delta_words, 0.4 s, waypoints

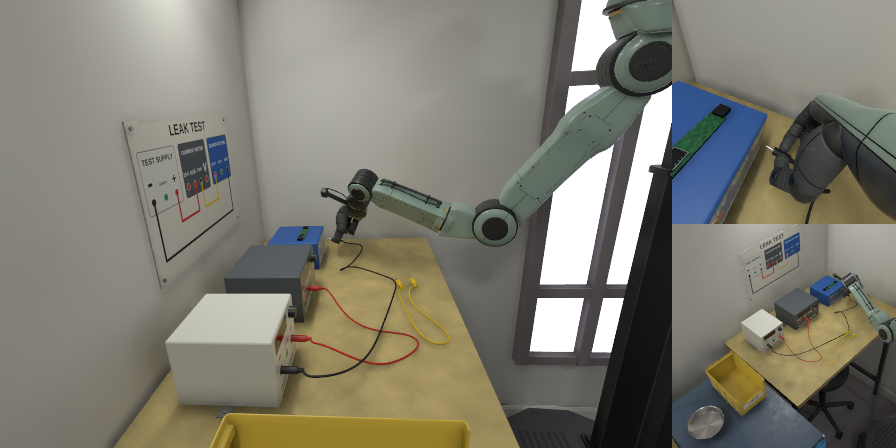R -18 416 1078, -34 94 4, 11 0 99, 1, tips 23 38 129, 25 62 132, 8 54 75, -14 53 67. Camera 457, -2 32 95, 100 5 0

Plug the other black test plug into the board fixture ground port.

R left 2 up 1 near 1 ccw 2 tipright 4 close 1t502510496i502491494m500500500r500499500
